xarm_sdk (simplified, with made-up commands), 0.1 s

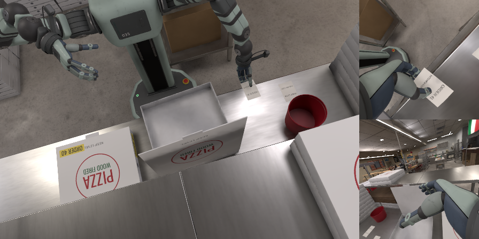R 451 -96 1411, 15 89 -44, 99 -12 10, 81, tips 13 -10 103, 18 89 104, 3 90 105, -11 90 102. L 423 421 932, 73 3 -69, 69 -2 73, 32, tips 13 -15 104, 17 -59 105, 4 -60 105, -10 -60 102. Camera 985 106 2057, -40 -2 -92, 25 96 -13
right.set_servo_cartesian([451.3, -96.5, 1410.7, 167.3, -63.4, 94.8])
right.set_gripper_position(850)
right.move_thumb(12.5, -10.3, 103.3)
right.move_index(17.8, 89.0, 104.3)
right.move_middle(3.3, 89.6, 105.3)
right.move_ring(-10.6, 89.9, 102.2)
left.set_servo_cartesian([423.5, 420.7, 932.3, 133.4, -2.0, 90.4])
left.set_gripper_position(340)
left.move_thumb(12.7, -15.1, 104.4)
left.move_index(17.4, -59.5, 105.4)
left.move_middle(3.6, -60.3, 105.5)
left.move_ring(-10.3, -60.2, 102.1)

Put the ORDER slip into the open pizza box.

right.set_servo_cartesian([451.3, -96.5, 1410.7, 167.1, -63.4, 94.9])
left.set_gripper_position(257)
left.move_thumb(12.7, -18.2, 104.4)
left.move_index(17.4, -54.5, 105.4)
left.move_middle(3.6, -55.3, 105.5)
left.move_ring(-10.3, -55.2, 102.1)
